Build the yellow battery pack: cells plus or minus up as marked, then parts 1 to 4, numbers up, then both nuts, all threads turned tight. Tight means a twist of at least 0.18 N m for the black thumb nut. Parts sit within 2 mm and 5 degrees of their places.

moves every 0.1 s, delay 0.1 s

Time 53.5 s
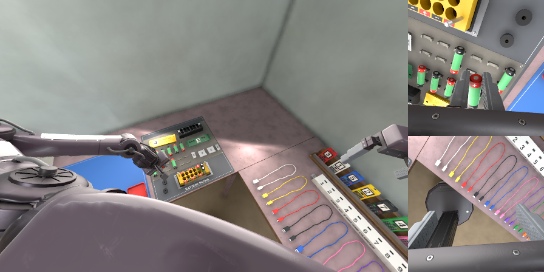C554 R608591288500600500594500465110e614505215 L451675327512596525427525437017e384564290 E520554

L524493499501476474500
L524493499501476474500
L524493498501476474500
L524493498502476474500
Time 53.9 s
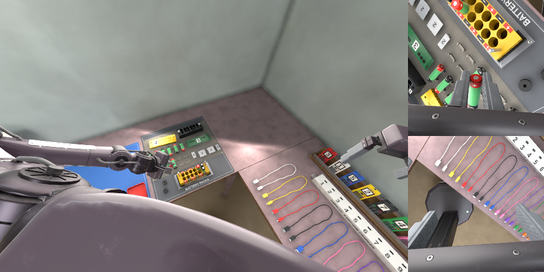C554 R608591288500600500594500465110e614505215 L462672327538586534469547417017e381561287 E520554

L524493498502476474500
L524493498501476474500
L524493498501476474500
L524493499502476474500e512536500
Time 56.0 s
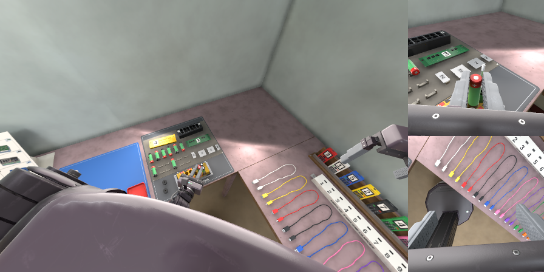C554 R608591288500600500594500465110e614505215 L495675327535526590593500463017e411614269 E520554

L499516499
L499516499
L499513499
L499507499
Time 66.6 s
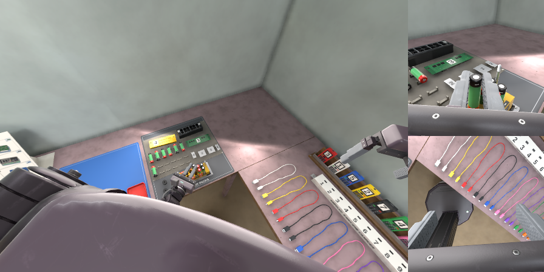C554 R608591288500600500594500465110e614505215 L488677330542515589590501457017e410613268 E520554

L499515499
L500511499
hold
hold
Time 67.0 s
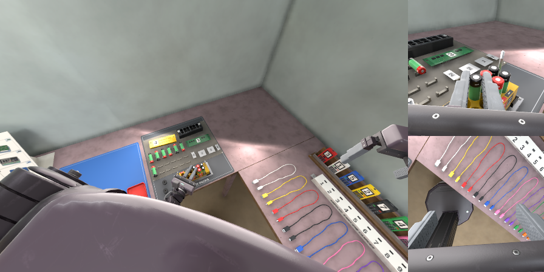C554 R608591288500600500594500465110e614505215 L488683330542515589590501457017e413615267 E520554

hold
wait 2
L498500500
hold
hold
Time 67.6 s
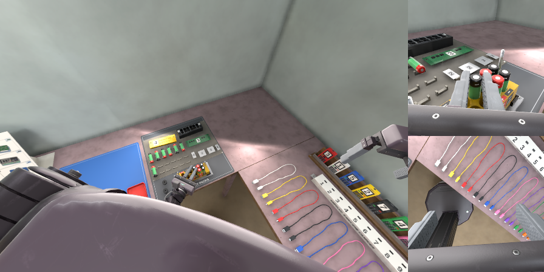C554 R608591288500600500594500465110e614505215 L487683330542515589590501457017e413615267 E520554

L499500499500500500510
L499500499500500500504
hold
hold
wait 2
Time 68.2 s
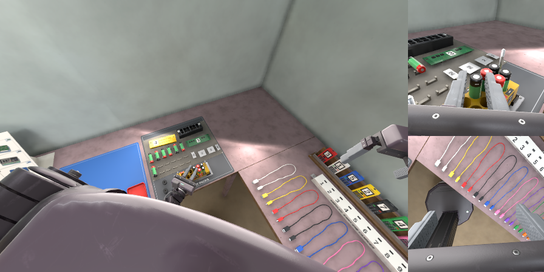C554 R608591289500600500594500465110e614505215 L487683330542515589590501457027e413615267 E520554

L499497499
L499487499
L498475498
L497461496500501501500
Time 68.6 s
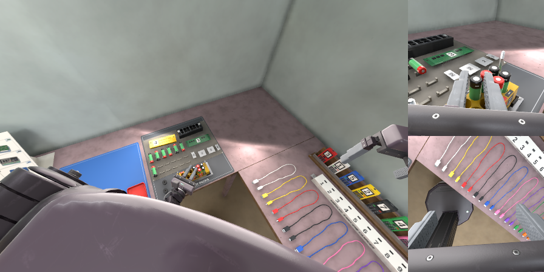C554 R608591288500600500594500465110e614505215 L487679330542515589590501457021e409612268 E520554

L494455496500504504500e469473516
L486469496501511513500e464462523
L478489497501519523500
L474502497500522527500
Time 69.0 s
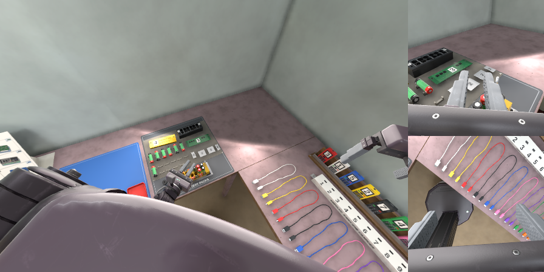C554 R608591289500600500594500465110e614505215 L484665329548520586586510450021e397602274 E520554

L473506497500523527500
L473507497500523527500
L474507496500523528500
L475506496500522528500
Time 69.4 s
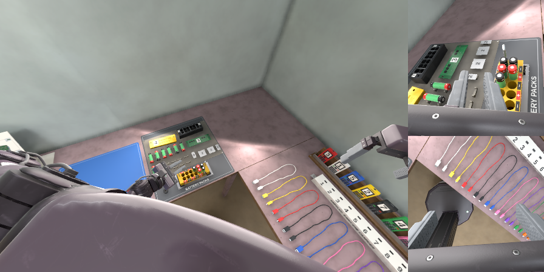C554 R608591288500600500594500465110e614505215 L472667327561546564548543423021e383573283 E520554

L475506497500522527500
L474507497500523527500
L474507496500523527500
L475507496500522528500
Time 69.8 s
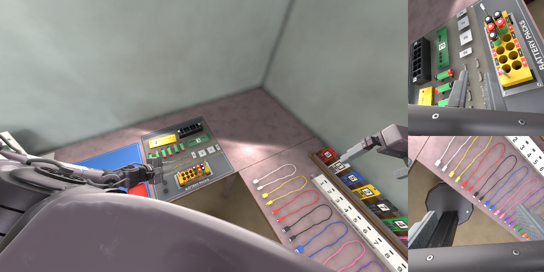C554 R608591288500600500594500465110e614505215 L462670326557568546505553416021e380561284 E520554

L475507496500522528500
L475506496499522528500
L474507496499522528500
L474507496500522527500
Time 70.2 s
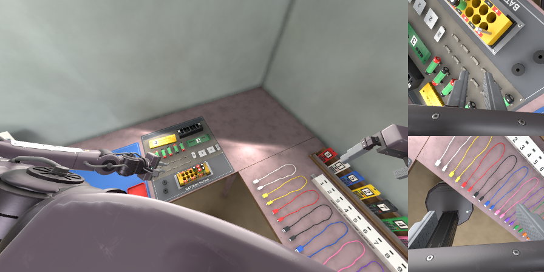C554 R608591288500600500594500465110e614505215 L449674325532590529449542425021e380555284 E520554

L475507496500522527500
L475509496500522528500
L476512496500521527500
L483523497499515519500
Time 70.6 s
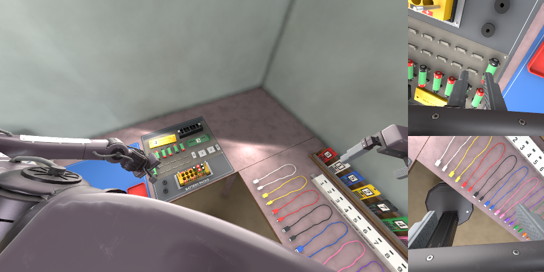C554 R608591288500600500594500465110e614505215 L439677324505597524418518446021e381559286 E520554

L491533497499508511500
L495530497500504505500
L498519498
L500509498
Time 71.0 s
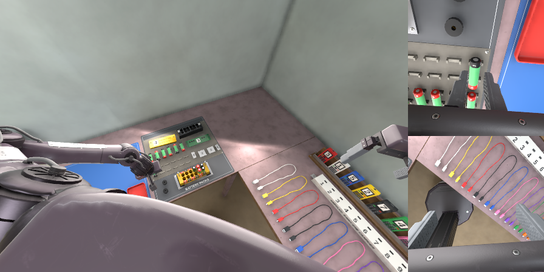C554 R608591288500600500594500465110e614505215 L434689323490597523408500460021e385570289 E520554

hold
hold
hold
L500499500
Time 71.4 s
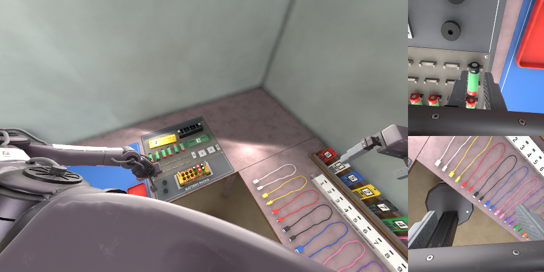C554 R608591288500600500594500465110e614505215 L434691323490597524408500460021e385571289 E520554

hold
L500503499500500500507
L501511499
L501515499
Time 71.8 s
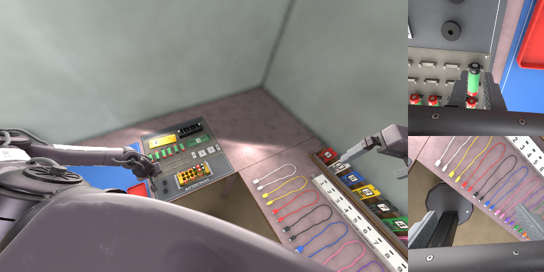C554 R608591288500600500594500465110e614505215 L434693324490597523408500460027e386573289 E520554

L501514500
L501510500
hold
hold
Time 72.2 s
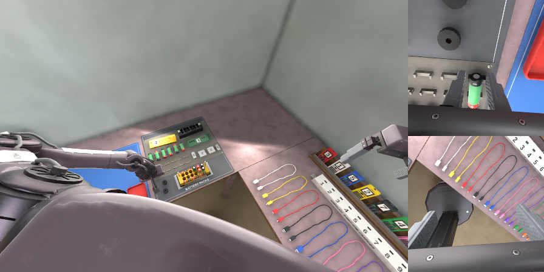C554 R608591288500600500594500465110e614505215 L434698324490597523408500460028e388576290 E520554

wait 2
L499500499500500500493
hold
L500499499
hold
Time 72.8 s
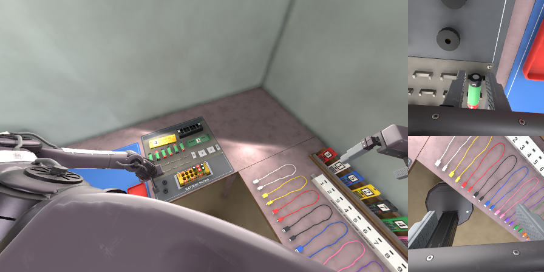C554 R608591288500600500594500465110e614505215 L434698324490597523408500460021e388576290 E520554

L500499499501500500493
hold
L500500499500500500493
hold
L500497499
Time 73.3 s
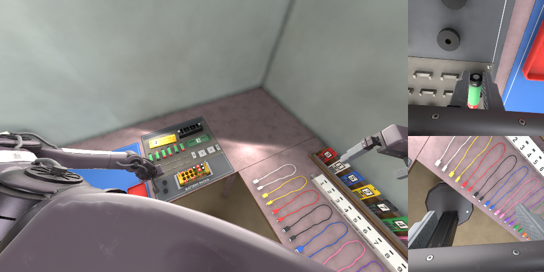C554 R608591288500600500594500465110e614505215 L434698324490597524408500460017e387576290 E520554

L500487499
L500474500
L502460500500498498500
L506452499500494494500
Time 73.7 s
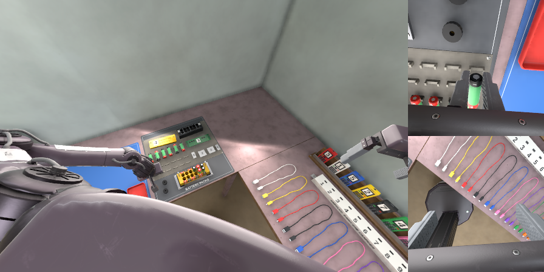C554 R608591288500600500594500465110e614505215 L435687324491597524409501459017e384569289 E520554

L514460498500487486500
L523473499501480478500
L526483500501476474500
L527487500501475473500
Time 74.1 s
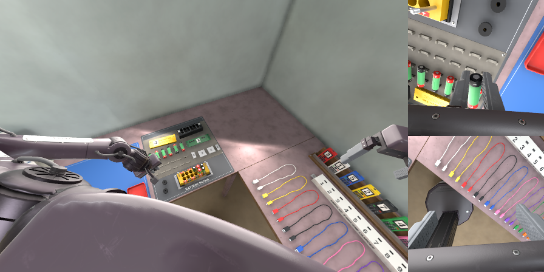C554 R608591288500600500594500465110e614505215 L442675324509597524423522440017e381559286 E520554

L527488499501476473500
L526488498501476473500
L526488499501475473500
L527488499501475473500
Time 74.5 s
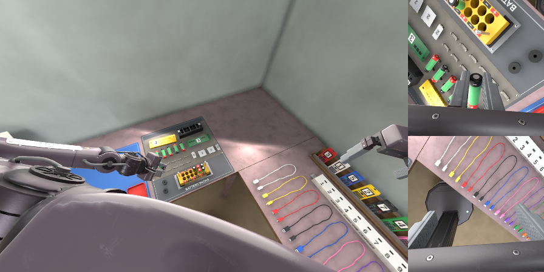C554 R608591288500600500594500465110e614505215 L454669324536587533466546418017e379553283 E520554

L527488499502476473500
L527488500502476473500
L527487500502475473500
L527487500501475474500
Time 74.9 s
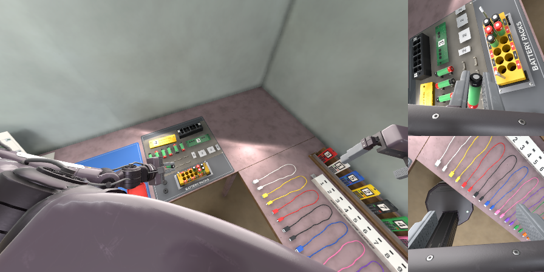C554 R608591288500600500594500465110e614505215 L467664324554565554525549417017e380562283 E520554

L526487499501476474500e511542500
L526487499502475473500e516550498
L527487500502475473500
L526489499501475474500
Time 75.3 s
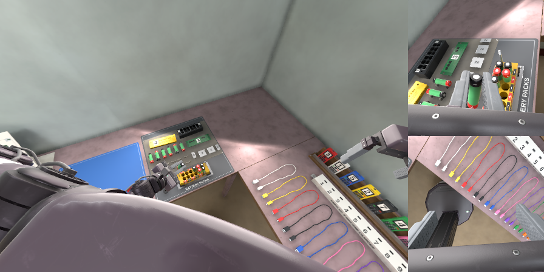C554 R608591288500600500594500465110e614505215 L479658324551542575571529435017e387583281 E520554

L525491500501476475500
L524496500501478476500e534554470
L516511500501485484500e528541466
L507526500500493493500e521526476
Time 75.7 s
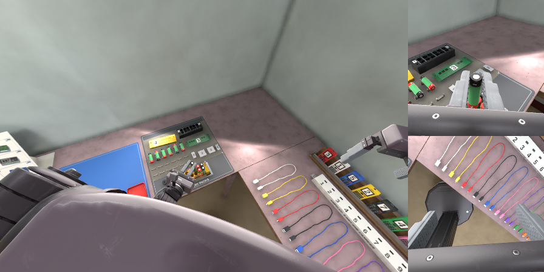C554 R608591288500600500594500465110e614504215 L488657324538527588592503460017e397601273 E520554

L502533501500498498500e517516488
L500532502e515512495
L500526502
L500518501
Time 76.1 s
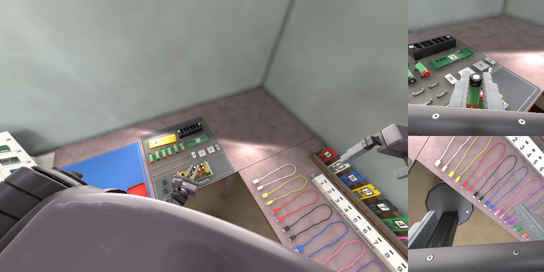C554 R608591289500600500594500465110e614504215 L490671325535526590593500463017e405610266 E520554

L500509500
hold
L499499499
hold
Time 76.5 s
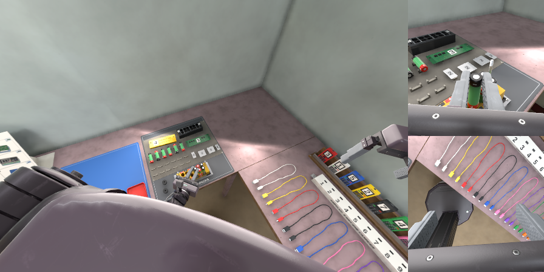C554 R608591288500600500594500465110e614504215 L490674325535526590593501463017e407612265 E520554

L499500499
L499503500500500499500
L499506500
L500511500
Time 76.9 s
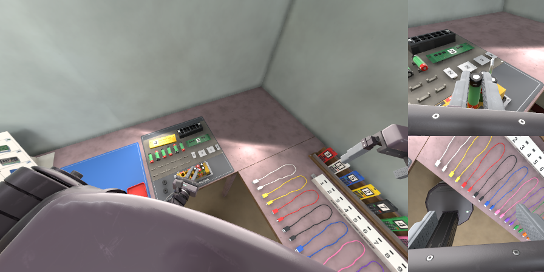C554 R608591289500600500594500465110e614505215 L490675325536526590593500463017e407612265 E520554

L499516499
L499516499
L499513499
L499507499
